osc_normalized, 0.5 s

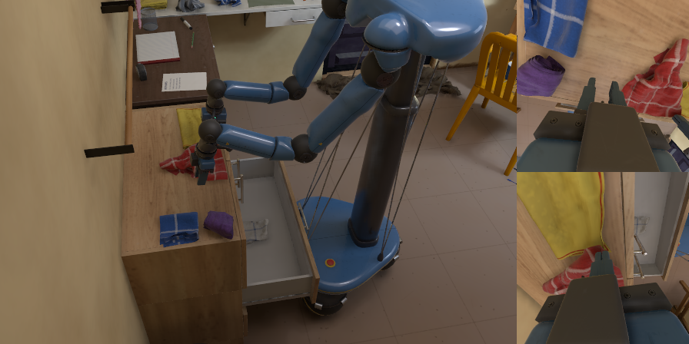R 561 -164 852, 13 0 -99, -99 -1 -13, 1. L 630 136 914, 21 -5 -98, 12 -99 8, 28. Base. Camera 643 1333 2124, -13 -70 -71, -98 17 1

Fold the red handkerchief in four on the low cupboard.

[0.000, 0.000, 0.000, 0.000, 0.000, 0.000, 0.98, -0.107, -0.064, -0.085, 0.086, 0.037, -0.573, 0.40, 0.000, 0.000, 0.000]
